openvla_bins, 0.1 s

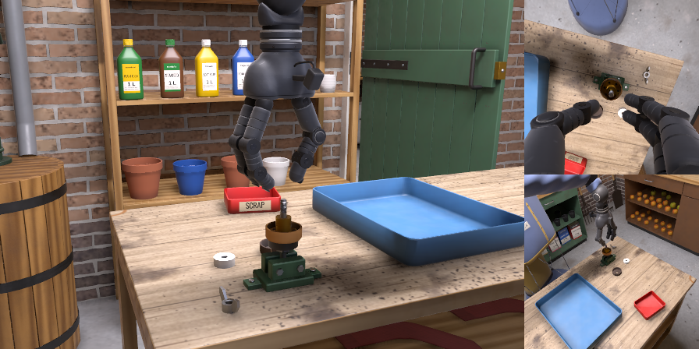R 26 -4 768, 0 97 24, -85 12 -51, 39, tips 0 -31 176, 15 30 178, -15 29 178. Camera 352, 0 -97 -24

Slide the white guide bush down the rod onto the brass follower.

115 129 137 128 128 128 65 128 128 128 128 128 128 128 128 128
